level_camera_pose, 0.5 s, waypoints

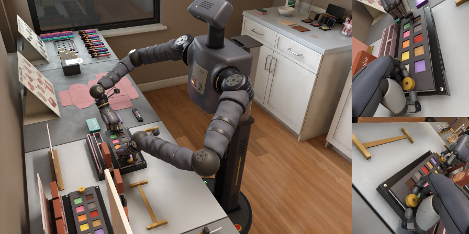R -299 980 1304, 0 100 -1, 68 0 -74, 18, tips 15 24 107, 17 70 107, 7 44 67, -10 41 59, -22 40 53. L -195 980 1070, 1 100 -1, 72 -1 -70, 19, tips 18 -23 106, 17 -70 108, 6 -45 63, -10 -42 57, -22 -41 52. Base. Camera 1019, 1 56 83, 100 -1 0
R425745576500600499568500426018t500500500i500500500m500500500r500500500l500500500 L451745518501600499572499430019t500500500i500500500m500500500r500500500l500500500 B500500500

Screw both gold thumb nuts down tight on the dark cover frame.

R426745576500600500597500475019t502499500i500501500m500499506r500498505l500499505 L451745517500600499598499482020i499499500l501501500
